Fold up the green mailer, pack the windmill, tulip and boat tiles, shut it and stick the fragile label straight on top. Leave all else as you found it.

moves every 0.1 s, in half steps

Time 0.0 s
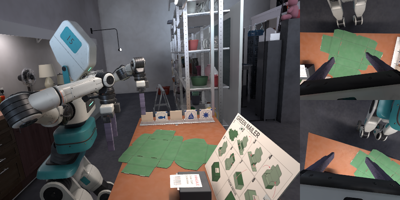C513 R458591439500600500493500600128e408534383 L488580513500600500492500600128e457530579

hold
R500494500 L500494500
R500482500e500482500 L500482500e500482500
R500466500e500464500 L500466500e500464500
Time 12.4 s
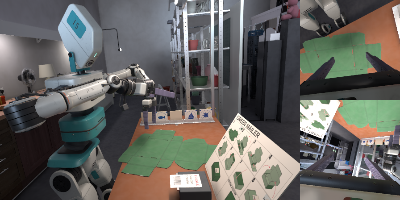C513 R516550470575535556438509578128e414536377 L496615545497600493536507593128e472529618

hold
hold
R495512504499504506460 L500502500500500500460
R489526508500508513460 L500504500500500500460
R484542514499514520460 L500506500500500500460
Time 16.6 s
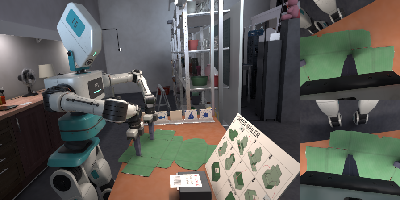C513 R477640496502600506535494594000e469550421 L496640545499600494535506594000e476541614

R539514530503484499500 L504514534501488503500
R556514527504482497500 L514514537502482501500
R567514515505482496500 L524514531502478501500
R569514498504484497500 L534514513502480501500
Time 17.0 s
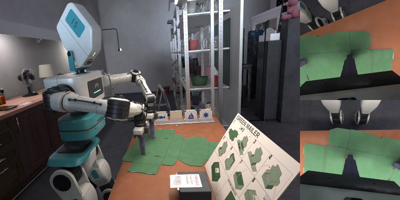C513 R485639500500600506523494597000e471551426 L498639550499600493523507597000e474541618

R570514483504486497500 L540514497502484501500
R565516471501488498500 L543514482501488498500
R563514463499490497500 L544514473501492498500
R561516458499492497500e496498486 L539514469500494500500
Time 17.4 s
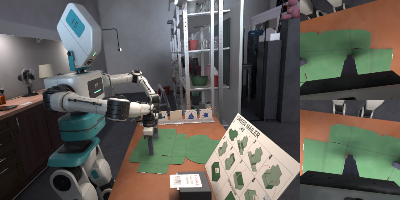C513 R497639497500600507514493599000e470551425 L505640548499600494514506599000e477542613

R558516454499494497500 L537514465498494499500e520506467
R557514458499494497500 L533514468496494498500e516502470
R550516466498492499500 L529514475498494499500
R537516477498492499500 L523514483498494499500
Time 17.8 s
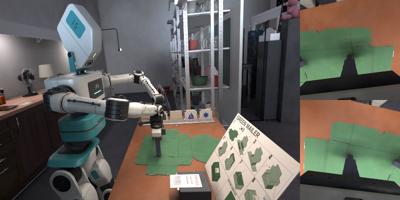C513 R506639491500600508508492599000e470550424 L511640542499600495509505599000e480542607

R528516486 L517514489496494498500
R519514490498498499500
hold
L506512497497500501500
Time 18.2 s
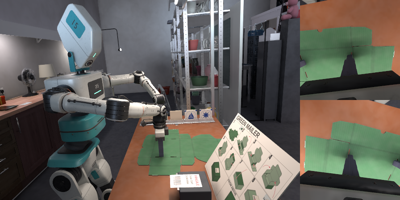C513 R509639489499600508506492600000e470551424 L512640541500600494506506600000e481542606

L506512497
L506512497498500499500
hold
hold
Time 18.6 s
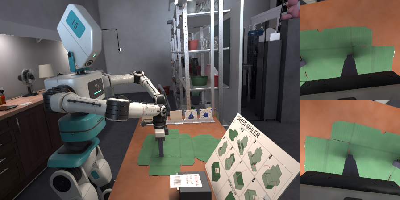C513 R509640489499600508506493600000e470551424 L512640541499600494506506600000e481542606

R507502495 L506500497
R503488490 L504488502
R478478473498502499500 L489478528500502500500
R449474455496504498500 L472472557503504499500
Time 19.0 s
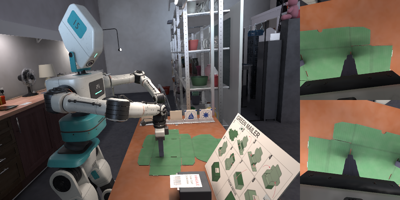C513 R508637486500600507506493600000e469549421 L512637544499600494506506600000e479541609

R431484438494506499500 L460484579505506498500e463480562
R422496429493506501500 L456498590507508499500e453482568
R421502426494506503500e454486433 L455504592507508499500
R425508433494506503500e456488442 L457508584506506501500
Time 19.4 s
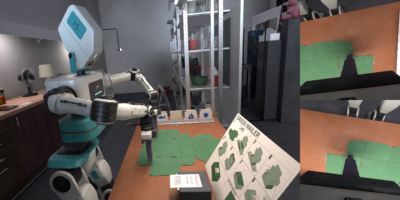C513 R491636472500600502511498599000e460545406 L503636562501600498512502599000e469537624

R453522461e475500471 L473522551
R479540489496502503500 L487538516504502502500
R498530512499502502500 L497528489
R505506525 L497508476
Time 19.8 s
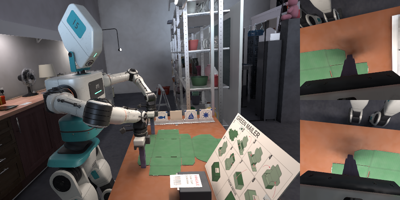C513 R485640467500600500513500599000e457547403 L499640569500600501513500599000e467539627

R505490525 L499488477
R504472518 L498472483
R504456522 L496458478
R503456524 L497458476
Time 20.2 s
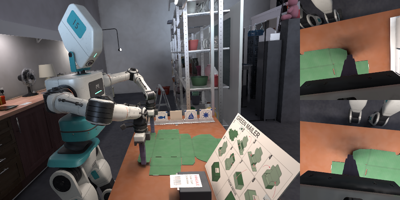C513 R485635469500600498514502599000e459545404 L498635566500600503513497599000e468537626

R501484507 L499484493
R498516490 L502516513
R499536486 L503536515
R499542493 L501540507
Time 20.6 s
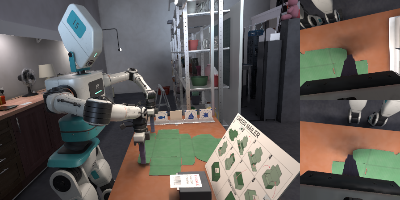C513 R485636469500600500513500599000e457546402 L499636567500600501513499599000e466538627

R501528503500500500500 L499528497
R502506508e509494509 L500506491
R504476514 L499476486
R505452521 L498452478498500499500
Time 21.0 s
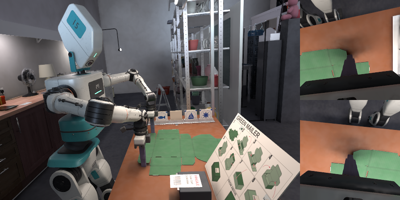C513 R485639469499600499513501599000e458546404 L499638567500600501513499599000e467539626

R505444532503500499500 L496446469
R507450542505500498500 L495450459496500500500
R508460552510500498500 L493460449490500502500
R508470561515500497500 L492472439485500503500e508486489
